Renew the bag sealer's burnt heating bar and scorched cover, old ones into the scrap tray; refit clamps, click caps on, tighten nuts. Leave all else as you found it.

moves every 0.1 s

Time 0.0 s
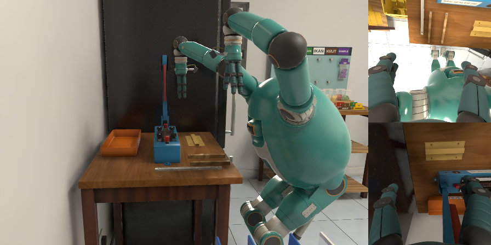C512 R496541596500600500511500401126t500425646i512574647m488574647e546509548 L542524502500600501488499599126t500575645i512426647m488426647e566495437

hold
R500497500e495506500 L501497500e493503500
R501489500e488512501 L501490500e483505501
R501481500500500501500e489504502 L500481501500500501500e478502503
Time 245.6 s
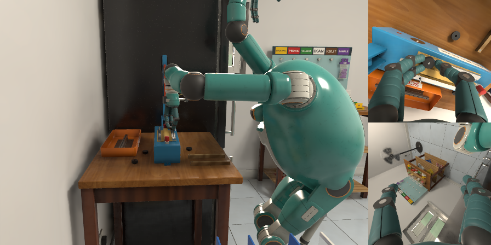C512 R596441604555571543427566483126t500425646i512574647m488574647e554471561 L487571553500600500540500409019t500519645i512483646m488483646e508522482

Lt500503500i500496500m500496500
L500500500i500497500
L500500500500497500500
L500500500500478500500t500502500
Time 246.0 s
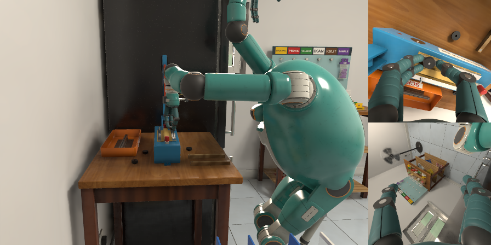C512 R596441604555571543427566483126t500425646i512574647m488574647e554471561 L487571553500600500545500411024t500521645i512480646m488480646e508522482

L501500500500454500500i500499500m500499500
L501500500500442500500
L500500500500440500500m500499500
L500500501500439500500i500499500
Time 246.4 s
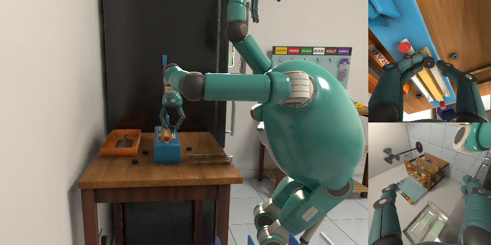C512 R596441604555571543427566483126t500425646i512574647m488574647e554471561 L487571553500600500596500474027t500523645i512479646m488479646e508522482

L500500501500439500500
L500500501500439501500
L500500501500439501500e500496500
L500500501500440500500
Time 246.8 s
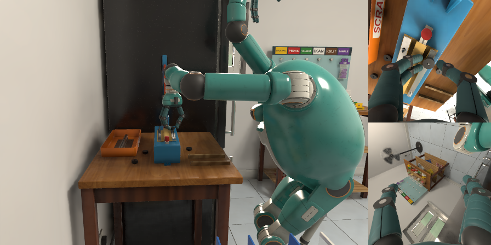C512 R596441604555571543427566483126t500425646i512574647m488574647e554471561 L487571554500600500581500559027t500523645i512478646m488479646e508522482

L499500500500439500500
L499500500500439500500
L499500500500439500500
L500500501500439500500
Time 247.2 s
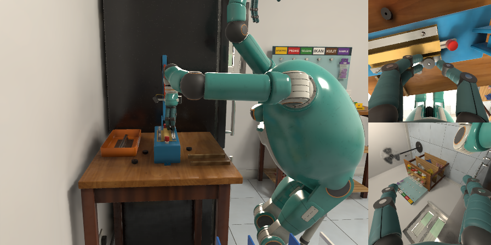C512 R596441604555571543427566483126t500425646i512574647m488574647e554471561 L486571553500600500504500600027t500523645i512478646m488479646e508521482

L500500501500439500500
L499500500499439501500
L499500499499439501500
L500500499500440500500
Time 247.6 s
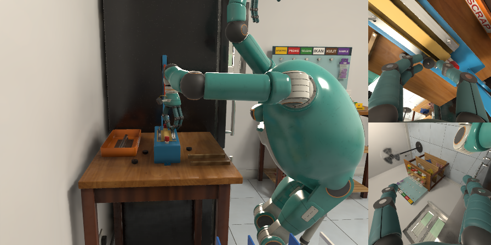C512 R596441604555572543427566483126t500425646i512574647m488574647e554471561 L486571553500600500424500565027t500523645i512478646m488479646e508521483

L500500499500439500500
L500500499500439500500
L500500500500440500500
L500500499500439500500
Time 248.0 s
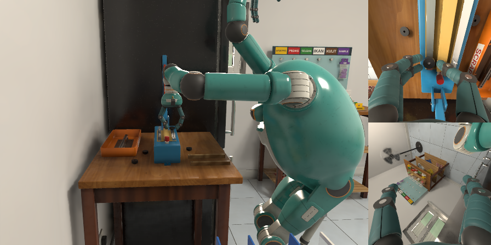C512 R596441604555572543427566483126t500425646i512574647m488574647e554471561 L486571553500600500402500481027t500523645i512478646m488479646e508522482

L500500499500439500500
L500500499500439501500
L500500500499439500500t500497500i500502500m500503500
L501500500499439500500t500495500i500504500m500504500
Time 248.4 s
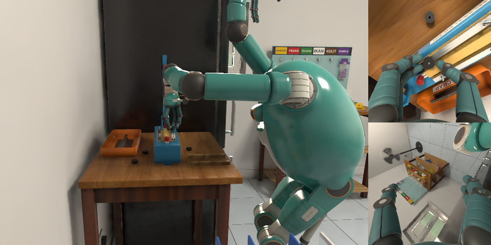C512 R596441604555571543427566483126t500425646i512574647m488574647e554471561 L486571553500600500454500411025t500521645i512479646m488479646e508522482

L501500500500442500500
L500500499500462500500t500495500i500504500m500504500
L500500500500485500500t500501500i500504501m500504501
Lt500501500
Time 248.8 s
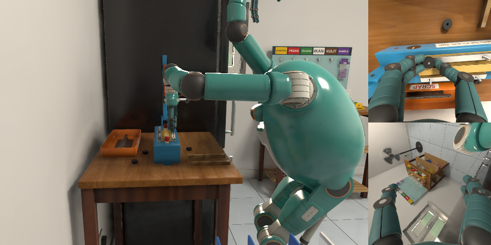C512 R596441604555571543427566483126t500425646i512574647m488574647e554471561 L487571553500600500498500400018t500519646i512483647m488484647e508522482

Lt500495498i500502499m500502499
L500500500500503500500t500489496i500504498m500504497
L500500499500523500500t500484494i500507496m500507496
L500500500500546500500t500489496i500505498m500505498
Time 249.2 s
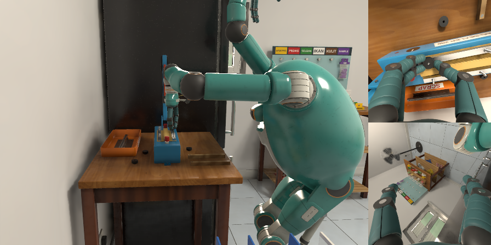C512 R596441604555571543427566483126t500425646i512574647m488574647e554471561 L486571553500600500475500403014t500516645i512484646m488485646e508522482

L499500501500558500500i500506498m500506498
L500499501500560499500t500490496m500507498
L500499501500561499500t500488495i500508497m500508497
L500500502500561500500t500487495i500509497m500509497
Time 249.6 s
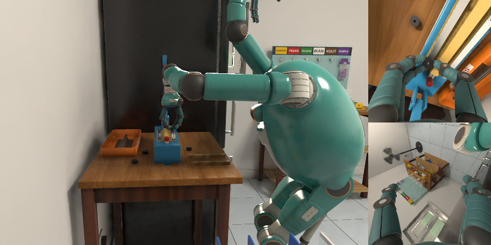C512 R596441604555571543427566483126t500425646i512574647m488574647e554471561 L486571553500600500409500458014t500516645i512484646m488485646e508522482

L500500501501561500500t500486495m500510497
L501499501501561500500i500510497
L501499501500561500500
L501500501500561500500
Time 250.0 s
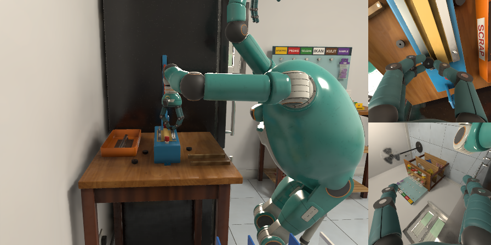C512 R596441604555571543427566483126t500425646i512574647m488574647e554471561 L486571553500600500411500545014t500516645i512484646m488485646e508522482

L501500501500561500500
L501500500500561500500
L501500500500561500500
L501500500500561500500
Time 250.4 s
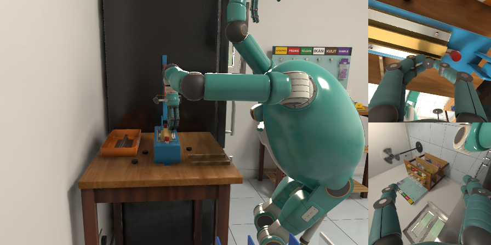C512 R596441604555571543427566483126t500425646i512574647m488574647e554471561 L486571554500600500469500595014t500516645i512484646m488485646e508522483

L501500500500561500500
L501500499500561500500
L501500499500561500500t500488495i500508497m500508497
L500500499500561499500t500487494i500509496
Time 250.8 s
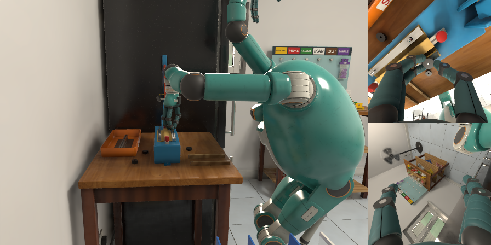C512 R596441604555571543427566483126t500425646i512574647m488574647e554471561 L487571554500600500565500576014t500515645i512484646m488485646e508522482

L500500499500561499500i500510496m500509496
L500500499500560500500
L500500499500560500500t500488495i500508497m500508497
L499500499500561500500t500491496i500506497m500506498
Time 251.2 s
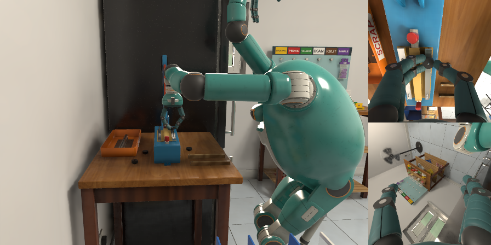C512 R596441604555571543427566483126t500425646i512574647m488574647e554471561 L487571553500600500600500498014t500516645i512484646m488485646e508522482

L499499500500561500500
L499500500500561500500t500492497i500506498m500505498
L499500500500561499500t500496499i500502500m500502500
L499499500500558499500t500500499i500499500m500499500
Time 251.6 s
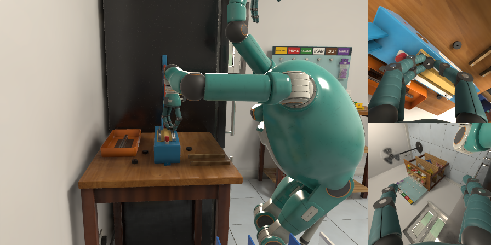C512 R596441604555571543427566483126t500425646i512574647m488574647e554471561 L487571553500600499561499421015t500517645i512484646m488485646e508522482

L499499500501539500500t500502500i500498500m500498500
Lt500503500i500497500m500496500
L500500500500503500500t500503500i500496500m500495500
Lm500496500
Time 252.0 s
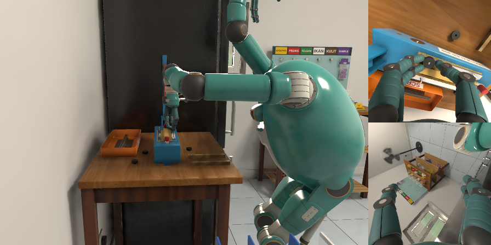C512 R596441604555571543427566483126t500425646i512574647m488574647e554471561 L487571553500600500540500408022t500520645i512481646m488481646e508522482

Lt500503500
L500500500500497500500
L500500500500478500500i500499500m500499500
L501500500500456500500t500501500
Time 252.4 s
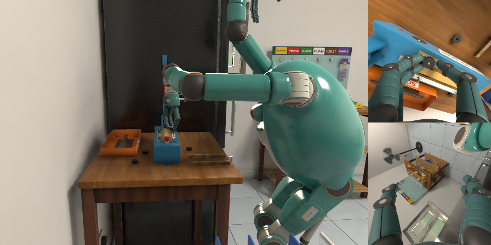C512 R596441604555571543427566483126t500425646i512574647m488574647e554471561 L487571553500600500559500419026t500522645i512479646m488479646e508522482

L501500501500444500500i500499501
L500500501500442500500
L500500501500442500500
L500500500500442500500
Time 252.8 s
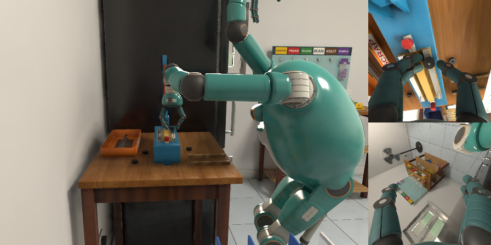C512 R596441604555571543427566483126t500425646i512574647m488574647e554471561 L487571553500600500600500492027t500523645i512478647m488479646e508522482

L500500500499441500500e500496501
L500500501499441500500
L500500501500441501500
L500500501500442501500
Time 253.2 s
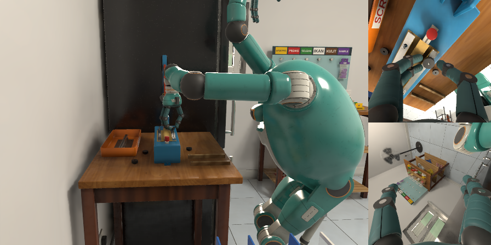C512 R596441604555571543427566483126t500425646i512574647m488574647e554471561 L487571553500600500571500571027t500523645i512478647m488479646e508521482

L499500500500442500500
L499500500500442500500
L499500500500442500500
L499500500500442501500
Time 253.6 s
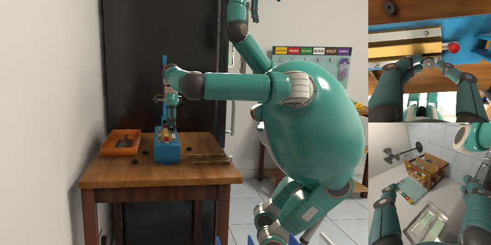C512 R596441604555572543427566483126t500425646i512574647m488574647e554471561 L486571553500600500493500600027t500523645i512478647m488479646e508522482

L500500500500441501500
L500500500500441500500
L499500500500442500500
L499500500500442500500
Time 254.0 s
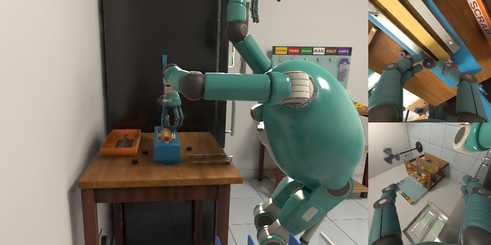C512 R596441604555572543427566483126t500425646i512574647m488574647e555471561 L486571553500600500419500559027t500523645i512478647m488479646e508522482

L500500499500442500500
L500500499500442500500t500497500i500504500m500502500
L500500499499441500500t500495500i500505500m500504500
L500500499499444500500i500506500
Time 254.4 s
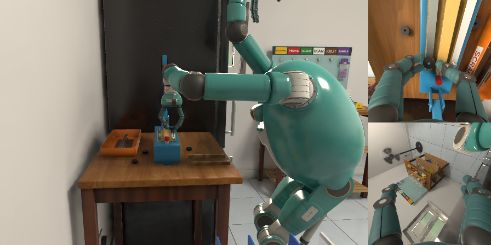C512 R596441604555571543427566483126t500425646i512574647m488574647e554471561 L486571553500600500403500477022t500520645i512482647m488481646e508522482

L500500500500463500500t500495500i500505500m500504500
Lm500504500
Lt500497499i500503499m500501500
L500500500500500500500t500491496i500507497m500505498
Lt500486494i500511495m500508496
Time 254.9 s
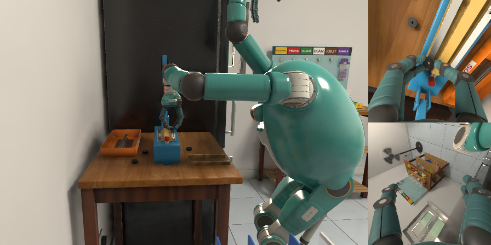C512 R596441604555571543427566483126t500425646i512574647m488574647e554471561 L486571553500600500410500456015t500517645i512485647m488484646e508522482

L500500500500503500500t500486494i500512495m500509496
L500500501500522500500t500485494i500513495m500510497
L500500501500544500500
L500500501500555500500
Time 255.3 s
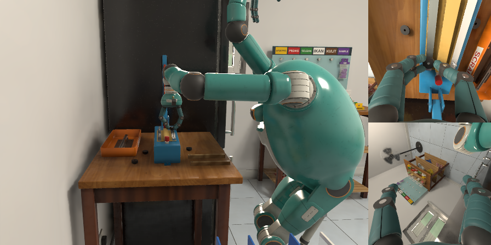C512 R596441604555571543427566483126t500425646i512574647m488574647e555471561 L486571553500600500400500497014t500516645i512485646m488485646e508522482

L501500501500558500500
L501500501500559500500
L501500501500559499500
L501500500500558499500t500483493i500514495m500511496
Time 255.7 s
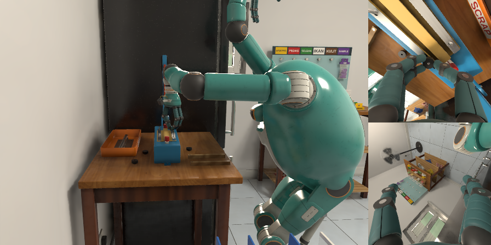C512 R596441604555571543427566483126t500425646i512574647m488574647e554471561 L486571554500600500433501574013t500516645i512485646m488485646e508522483

L501500500500558500500t500485494i500513496m500509497
L501500500501558500500
L501500500500559500500t500486494i500512495
L501500500500559500500t500487494i500512495m500508497
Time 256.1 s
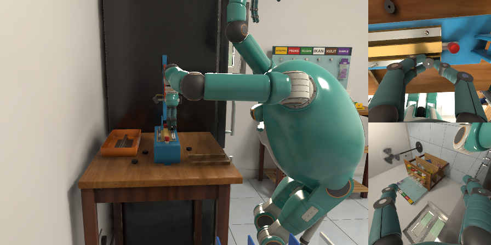C512 R596441604555571543427566483126t500425646i512574647m488574647e554471561 L487571554500600500513500599013t500516645i512485647m488485646e508522483

L500500500500558500500i500511495
L500500499500558499500t500488495i500511496m500507497
L500500499500558499500
L500500499500558500500t500486495i500512496m500508497
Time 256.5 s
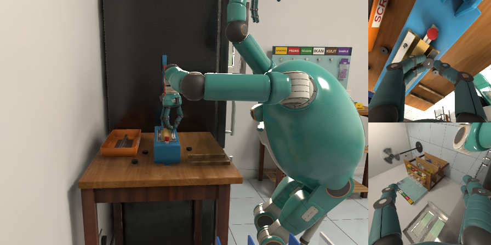C512 R596441604555572543427566483126t500425646i512574647m488574647e555471561 L487571553500600500583500555014t500516645i512485646m488485646e508522483

L500500499501559500500t500485493i500513495m500509496
L500500499500559499500t500485494m500509497
L499500500500559499500t500486494i500512495m500508497
L499500500500559500500t500484493i500514495m500510497
